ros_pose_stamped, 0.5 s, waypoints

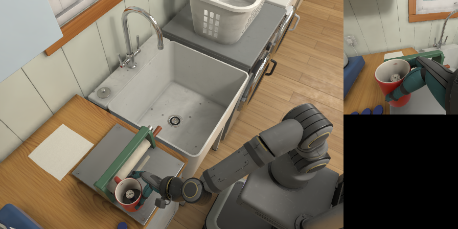R 463 405 117, 40 65 -64, 85 -53 0, 70, tips 12 -3 105, 18 81 106, 3 79 105. Camera 243 532 875, 30 -47 -83, -84 -54 0
pose: {position: {x: 0.4627, y: 0.4048, z: 0.1171}, orientation: {x: -0.792, y: -0.440, z: -0.369, w: 0.205}}
gripper: {position: 0.0704}
thumb: {thumb_x: 0.0116, thumb_y: -0.0032, thumb_z: 0.1051}
index: {index_x: 0.0176, index_y: 0.0809, index_z: 0.1064}
middle: {middle_x: 0.0028, middle_y: 0.0787, middle_z: 0.1053}

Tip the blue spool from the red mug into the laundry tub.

pose: {position: {x: 0.4621, y: 0.3997, z: 0.1320}, orientation: {x: -0.795, y: -0.435, z: -0.371, w: 0.202}}
gripper: {position: 0.0555}
thumb: {thumb_x: 0.0148, thumb_y: 0.0419, thumb_z: 0.1020}
index: {index_x: 0.0172, index_y: 0.0545, index_z: 0.1072}
middle: {middle_x: 0.0034, middle_y: 0.0586, middle_z: 0.1024}
